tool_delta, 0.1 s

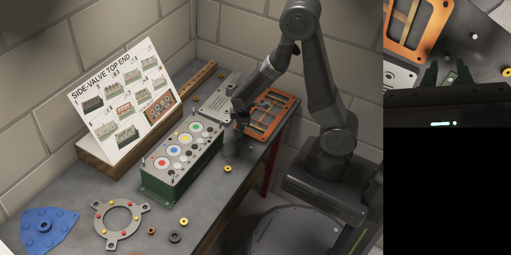R 196 1085 1048, 0 100 0, 3 0 -100, 35. Base. Camera 1149, 0 71 70, 100 0 0

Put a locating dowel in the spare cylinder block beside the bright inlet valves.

R500500518500500500493 B500500500
